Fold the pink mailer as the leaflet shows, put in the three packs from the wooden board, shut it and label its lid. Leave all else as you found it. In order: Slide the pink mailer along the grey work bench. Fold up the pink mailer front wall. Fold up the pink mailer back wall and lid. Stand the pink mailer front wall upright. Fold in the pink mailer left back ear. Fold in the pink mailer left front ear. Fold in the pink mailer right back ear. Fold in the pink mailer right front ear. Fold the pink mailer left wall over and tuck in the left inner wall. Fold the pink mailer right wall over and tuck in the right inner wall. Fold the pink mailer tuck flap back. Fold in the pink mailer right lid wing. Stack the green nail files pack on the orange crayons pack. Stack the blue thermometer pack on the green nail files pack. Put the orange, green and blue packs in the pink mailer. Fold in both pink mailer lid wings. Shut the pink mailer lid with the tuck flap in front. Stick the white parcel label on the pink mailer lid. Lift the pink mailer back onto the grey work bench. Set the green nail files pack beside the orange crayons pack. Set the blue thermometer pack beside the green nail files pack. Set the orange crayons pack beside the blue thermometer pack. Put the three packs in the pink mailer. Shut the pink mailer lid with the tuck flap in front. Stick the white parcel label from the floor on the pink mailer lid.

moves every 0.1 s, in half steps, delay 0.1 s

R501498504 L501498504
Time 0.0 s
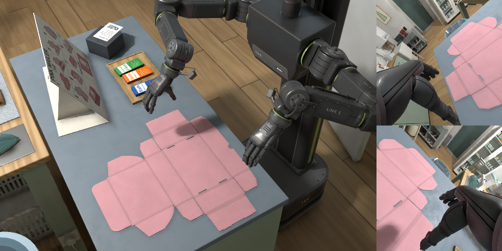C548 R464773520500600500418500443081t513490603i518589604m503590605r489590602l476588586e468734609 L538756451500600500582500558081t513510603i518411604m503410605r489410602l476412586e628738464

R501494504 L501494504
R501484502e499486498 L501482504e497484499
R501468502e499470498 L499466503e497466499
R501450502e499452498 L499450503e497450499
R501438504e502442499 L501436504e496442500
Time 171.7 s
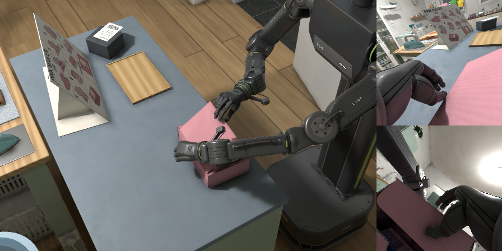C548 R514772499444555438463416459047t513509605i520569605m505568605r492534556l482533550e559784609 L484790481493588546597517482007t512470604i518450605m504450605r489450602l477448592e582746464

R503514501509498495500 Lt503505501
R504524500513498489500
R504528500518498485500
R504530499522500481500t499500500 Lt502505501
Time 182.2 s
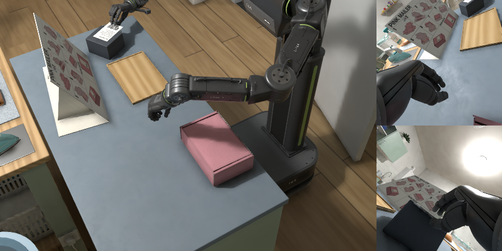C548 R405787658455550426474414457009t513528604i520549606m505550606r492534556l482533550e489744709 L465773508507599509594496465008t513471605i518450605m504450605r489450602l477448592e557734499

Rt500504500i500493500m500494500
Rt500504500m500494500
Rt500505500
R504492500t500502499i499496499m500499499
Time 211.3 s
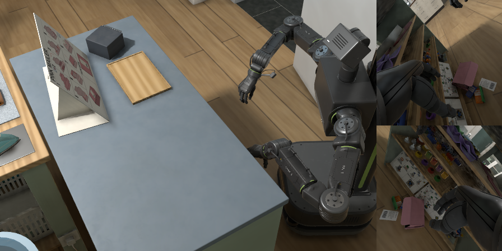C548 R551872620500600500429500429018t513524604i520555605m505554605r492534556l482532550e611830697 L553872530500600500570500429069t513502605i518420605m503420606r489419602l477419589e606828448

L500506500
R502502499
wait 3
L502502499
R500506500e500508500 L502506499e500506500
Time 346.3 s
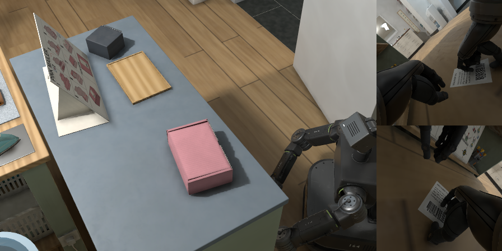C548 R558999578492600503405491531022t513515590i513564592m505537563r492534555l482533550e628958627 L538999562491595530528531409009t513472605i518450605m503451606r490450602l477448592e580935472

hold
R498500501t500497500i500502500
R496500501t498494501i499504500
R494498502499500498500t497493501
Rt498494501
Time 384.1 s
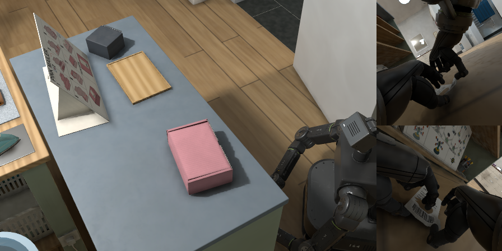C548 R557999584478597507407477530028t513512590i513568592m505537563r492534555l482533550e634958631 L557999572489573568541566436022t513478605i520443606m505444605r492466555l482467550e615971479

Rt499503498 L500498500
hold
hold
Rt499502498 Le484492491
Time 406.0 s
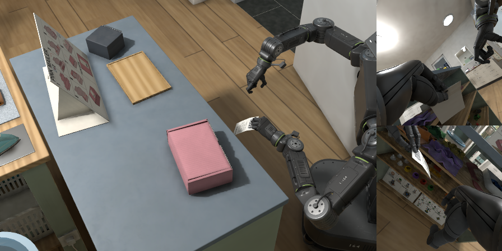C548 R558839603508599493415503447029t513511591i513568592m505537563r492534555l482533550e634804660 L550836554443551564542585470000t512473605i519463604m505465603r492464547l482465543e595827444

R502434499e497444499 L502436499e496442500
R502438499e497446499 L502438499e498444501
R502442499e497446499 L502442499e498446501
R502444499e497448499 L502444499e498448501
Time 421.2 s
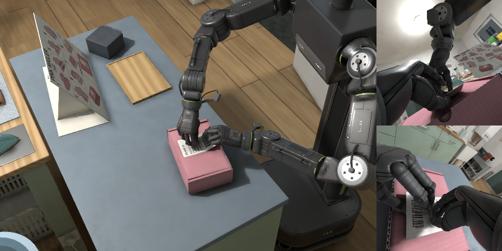C548 R491787489511599499464503407008t513529604i520550605m506548605r492534556l482533551e513740584 L502783489419554521556583504020t513481604i520448605m506448605r492466554l482467550e606759433

Rm500503502 L510490505t500498500r500500501
L513488506
L515486505t500498500
L516486507t500498500
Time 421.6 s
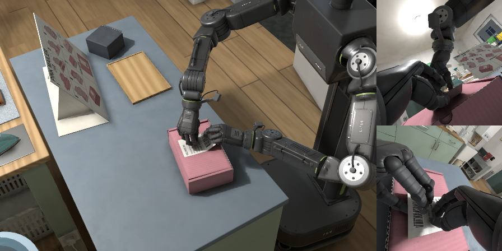C548 R491786489511599499464503407008t513529604i520550605m506549605r492534556l482533551e513740584 L504782490419554521556583503018t512479604i520448605m506448605r492466555l482467550e607758433

Rm500503502 L518486508t500497500
Rm500504502 L519486510t500496500
L521486509t500496500
L516488509
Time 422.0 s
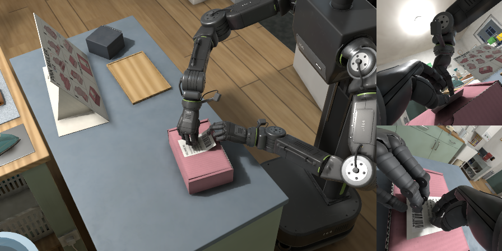C548 R491786489511599499464503407007t513529604i520550605m505548605r492534556l482533551e513740584 L507779491419555521556583504015t513476604i520448605m506448605r492466555l482467550e608757432

L510492505
Rm500505502
hold
hold
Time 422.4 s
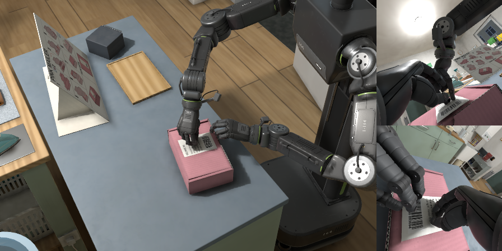C548 R491786489511599499464503407008t513529604i520550605m505549605r492534556l482533551e513740584 L508778491419555521556583504013t513474604i520448605m506448605r492466555l482467550e609757431

R501498502m500505503 L517488493
R495492504 L534474482
R472492506 L552462467
R451494511 L560458455
R454502509m500502500 L558460450
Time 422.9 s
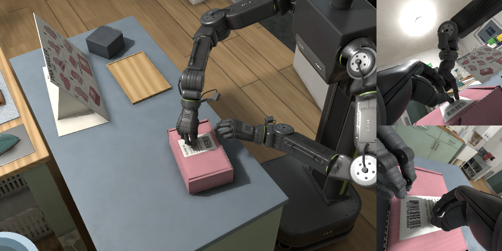C548 R488786490511599500464504407009t513529604i520550605m505552607r492534556l482533551e513740583 L514774487419555521557582504013t513474604i520448605m506448605r492466555l482467550e616750427

R473508508m500499499 L548464453
R491508505m500497498 L531476469
Rm500498499 L516488485
R500500504m500498499
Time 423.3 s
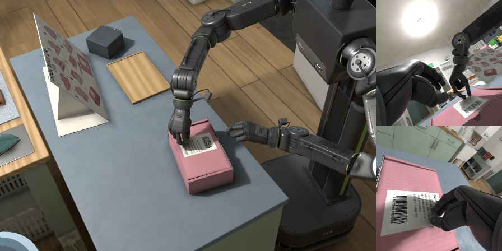C548 R484786490511599499464503407009t513529604i520550605m505551606r492534556l482533551e513740583 L521769480419555521556582504013t513474604i520448605m506448605r492466555l482467550e624743424

R502494499
R508490482
R517490461
R522494446 L503498501
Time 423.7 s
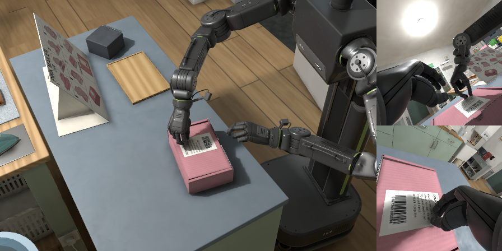C548 R484786489511599500464504407008t513529604i520550605m505549605r492534556l482533551e514739580 L522769480419555521556583503013t513474604i520448605m506448605r492466555l482467550e625742424

R523500444
R516506459
R510510481
R503508497
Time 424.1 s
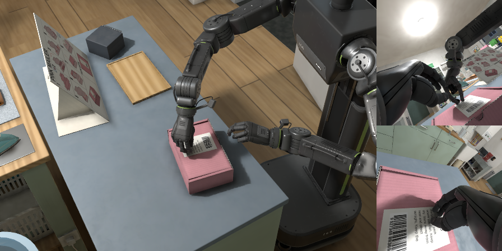C548 R487786481511599500464504407008t513529604i520550605m505549605r492534556l482533551e515739573 L522769479419554521556583504013t513474604i520448605m506448605r492466555l482467550e625742424

hold
R503498503m500501501
R508492505
R536492514e490494525
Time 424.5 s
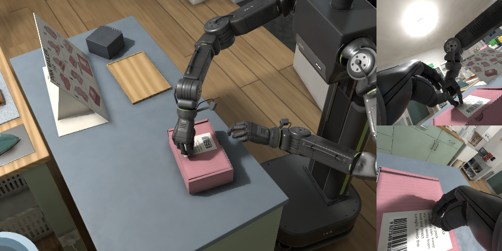C548 R487786480511599500464504407008t513529604i520550605m505549604r492534556l482533551e516739572 L522769480419554521556583504013t513474604i520448605m506448605r492466555l482467550e624742424

R563494525m500501501
R561502524
R539510517
hold
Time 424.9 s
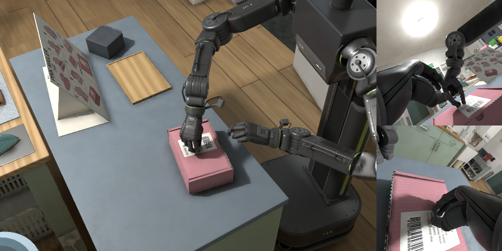C548 R495786483510599499463503407008t513529604i520550605m505550606r492534556l482533551e514740578 L522769480419554521556583503013t513474604i520448605m506448605r492466555l482467550e625742424

Rm500499499
R501498502
R500492506
R494488524m500501501
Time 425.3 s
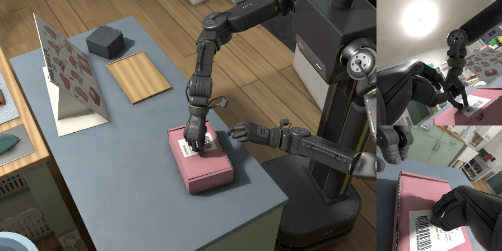C548 R496787483511599500464504407008t513529604i520550605m505549604r492534556l482533551e514740579 L522769479419555521556583504013t513474604i520448605m506448605r492466555l482467550e625742424

R488488546
R483494560
R482500563
R486508546
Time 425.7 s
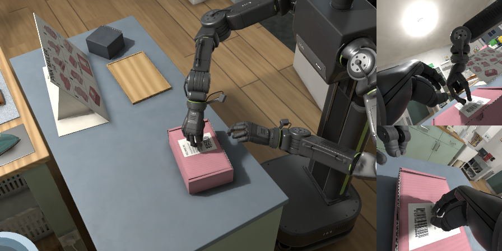C548 R494785490511599499463503407008t513529604i520550605m505550605r492534556l482533551e513740587 L522769480419554521556583504013t513474604i520448605m506448605r492466555l482467550e625742424

R492512524
R499510509
hold
hold
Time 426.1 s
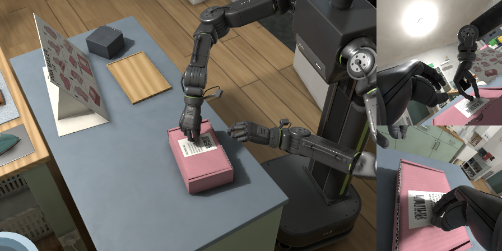C548 R493787494511599499464503407008t513529604i520550605m505550605r492534556l482533551e512741589 L522769479419554521556583504013t513474604i520448605m506448605r492466555l482467550e625742424

hold
R501498504
R508492505
R537492513
R564494522e496498529
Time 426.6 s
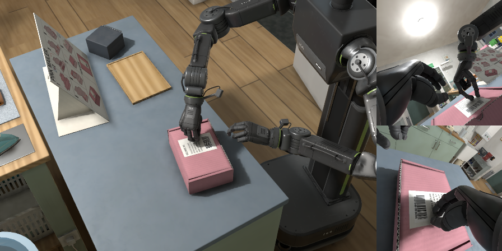C548 R493786494511599500464504407008t513529604i520550605m505550605r492534556l482533551e512740589 L522769479419555521556583504013t513474604i520448605m506448605r492466555l482467550e625742424

R560504522
R537512513
R515512505
hold
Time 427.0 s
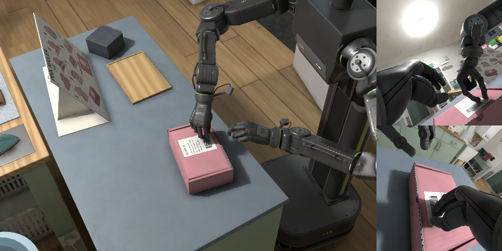C548 R501787497510599499463503407008t513529604i520550605m505550605r492534556l482533551e512741594 L522769480419554521556583503013t513474604i520448605m506448605r492466555l482467550e625742424

R503498501
R504490500
R511488483
R514492464
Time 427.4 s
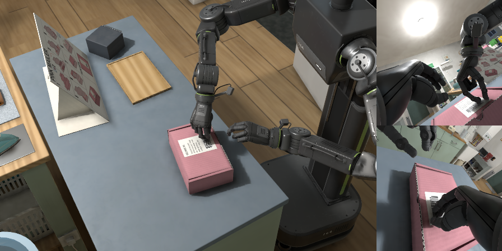C548 R502786496511599500464504407008t513529604i520550605m505550605r492534556l482533551e512741593 L522769480419555521556583504013t513474604i520448605m506448605r492466555l482467550e625742424

R513504467
R509512479
R504512494
hold
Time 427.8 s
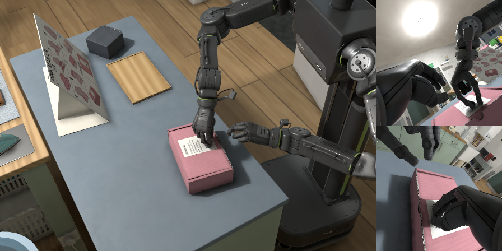C548 R504787491511599500464504407008t513529604i520550605m505548604r492534556l482533551e513741588 L522769479419555521556583504013t513474604i520448605m506448605r492466555l482467550e625742424

R501496504
R503490501
R508488482
R514492464
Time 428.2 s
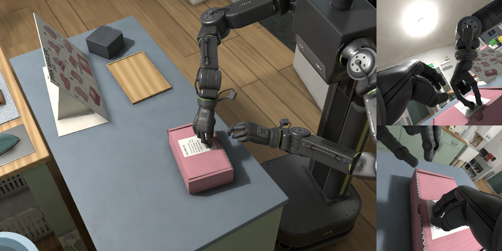C548 R504786490511599500464504407008t513529604i520550605m505550605r492534556l482533551e513741587 L522769480419555521556583504013t513474604i520448605m506448605r492466555l482467550e625742424

R513502467
R510512481
R505512496
hold
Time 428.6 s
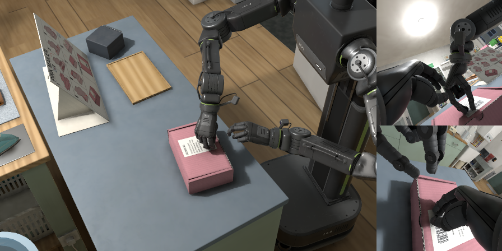C548 R505787485511599500464504407008t513529604i520550605m505549605r492534556l482533551e514742583 L522769479419554521556583504013t513474604i520448605m506448605r492466555l482467550e625742424

hold
hold
R501494504t500496500i500503500m500504501 Lt500503500i500497500m500497500
R502484506t500491500i500509500m500512501 L503498501t500509500i500491500m500491500
R500468511t500486500i500514500m500518501 L505494496t500514500i500486500m500486500
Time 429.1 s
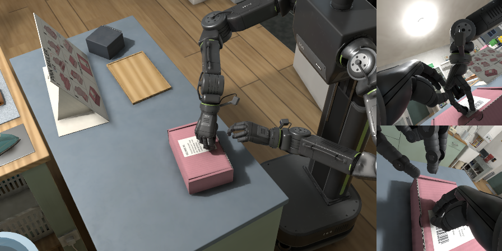C548 R505787485511599500464504407011t513527604i520551605m505551605r492534556l482533551e514741583 L522769479419555521556583504016t513475604i520446605m506446605r492466555l482467550e625742424

R496454519t500483500i500517500m500518500 L510490487t500517500i500484500m500483500
R492440540t500482500i500518500m500516500e485466534 L517484476t500516500i500485500m500485500
R485430562 L523480465
R482428586 L525476460
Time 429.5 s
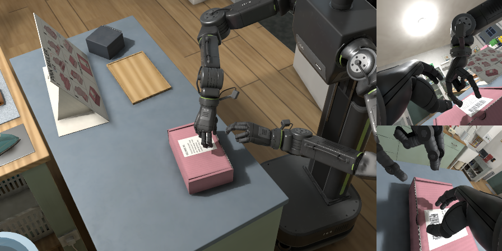C548 R504779489511599499463503407052t513507605i520572605m505573605r492534556l482533551e511737588 L523767476419555521556582504054t513494605i520427606m506427606r492466555l482467550e628738423

R482430602 L526476458
R482438614 L524478463
R484446618 L519482467
R486458613 L516486475
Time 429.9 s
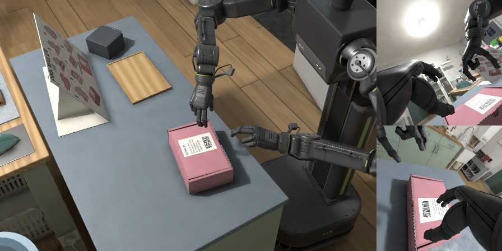C548 R501768506510599499463503407060t513503604i520576605m505576605r492534556l482533551e510732605 L528764469419555521556583504060t513497604i520425606m506425605r492466555l482467550e634730422

R489468599e513480589 L512490480
R492478578 L508492488
R494486556 L505494492
R496492534
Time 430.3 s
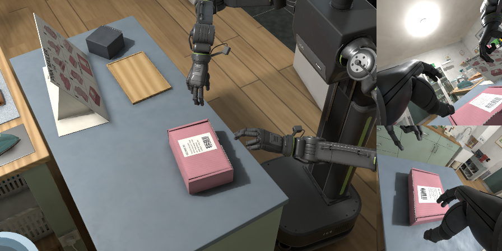C548 R499763522511599499463503407060t513503604i520576605m505576605r492534556l482533551e513729618 L529762466419555521556582504060t513497604i520425606m506425605r492466555l482467550e637727422

hold
hold
hold
R503498501
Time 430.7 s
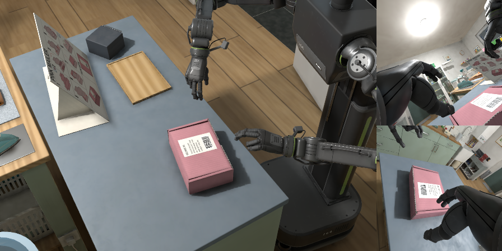C548 R499762524511599499464504407060t513503604i520576605m505576605r492534556l482533551e513729620 L529762465419555521556583503060t513497604i520425606m506425605r492466555l482467550e637727422

hold
hold
hold
hold
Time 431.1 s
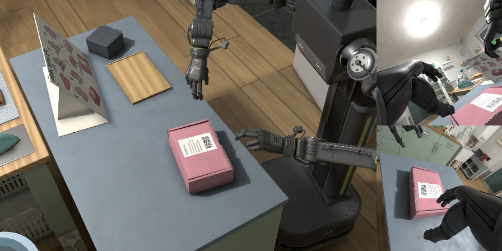C548 R499762524511599500464504407060t513503604i520576605m505576605r492534556l482533551e513729620 L529762465419555521556583504060t513497604i520425606m506425605r492466555l482467550e637727422

hold
hold
hold
hold
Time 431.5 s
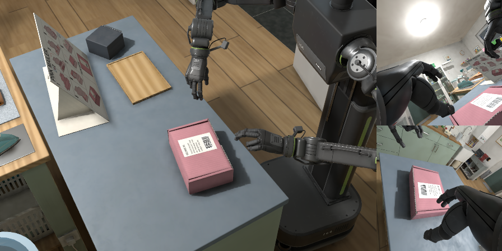C548 R499762524511599500464504407060t513503604i520576605m505576605r492534556l482533551e513729620 L529762465419555521556583504060t513497604i520425606m506425605r492466555l482467550e637727422

done
